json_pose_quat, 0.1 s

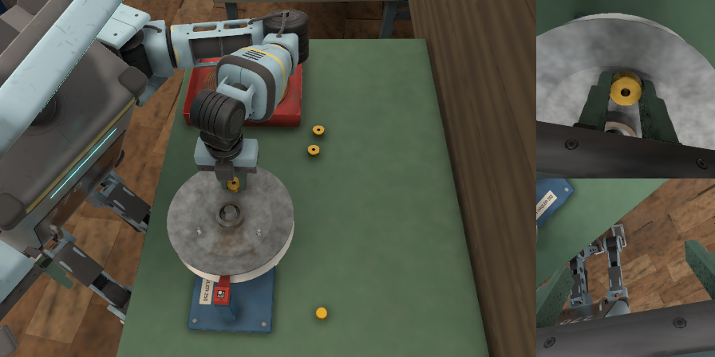R 355 -247 355, 0 0 -100, 0 -100 0, 110. L 382 146 149, 0 0 -100, 91 41 0, 27. Base. Camera 712 -211 882, -31 45 -84, 87 49 -6
{"right": {"position": [0.355, -0.247, 0.355], "rotation": [0.000, 1.000, 0.000, 0.000], "gripper": 0.110}, "left": {"position": [0.382, 0.146, 0.149], "rotation": [0.000, 0.544, 0.839, 0.000], "gripper": 0.027}, "base": [0.000, 0.000, 0.000]}

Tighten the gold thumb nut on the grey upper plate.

{"right": {"position": [0.354, -0.247, 0.355]}, "left": {"position": [0.382, 0.145, 0.151], "rotation": [0.004, 0.544, 0.839, -0.002], "gripper": 0.042}}
